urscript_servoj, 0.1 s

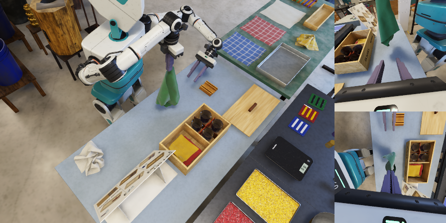R joints 131 10 -89 77 -51 105 4, 382 -6 407, 0 0 -100, 93 -37 0, 2. L joints 78 66 -89 87 143 -77 -93, 430 218 151, -17 -82 -55, -98 21 0, 44. Torso joints 369. Base. Camera 757 -686 1211, -26 48 -84, 85 53 4
servoj([2.2847, 0.1729, -1.5588, 1.3510, -0.8977, 1.8362, 0.0781]) # right
rq_move(251) # right
servoj([1.3680, 1.1538, -1.5475, 1.5181, 2.5019, -1.3445, -1.6256]) # left
rq_move(167) # left
set_torso([0.369])
set_base([0.000, 0.000, 0.0000])

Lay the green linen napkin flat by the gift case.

servoj([2.2957, 0.1778, -1.5699, 1.3563, -0.8797, 1.8240, 0.1716]) # right
rq_move(252) # right
servoj([1.3625, 1.1469, -1.5436, 1.5137, 2.5160, -1.3478, -1.6217]) # left
set_base([0.000, 0.000, 0.0002])
